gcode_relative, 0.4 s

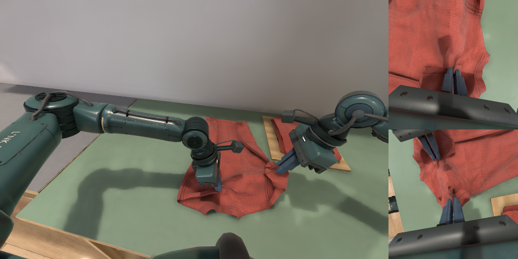R 422 -163 105, 0 34 -94, 100 -1 0, 4. L 390 -3 22, 0 -35 -94, -100 0 0, 5. Base. Head 11 39. Camera 113 17 457, 76 15 -63, 20 -98 0

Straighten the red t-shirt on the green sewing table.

T1 G91 G1 X0.0 Y0.0 Z0.0 A0.0 B0.0 C0.0 S5.2
T2 G91 G1 X-0.3 Y-0.1 Z-1.0 A-0.1 B0.0 C0.0 S22.3
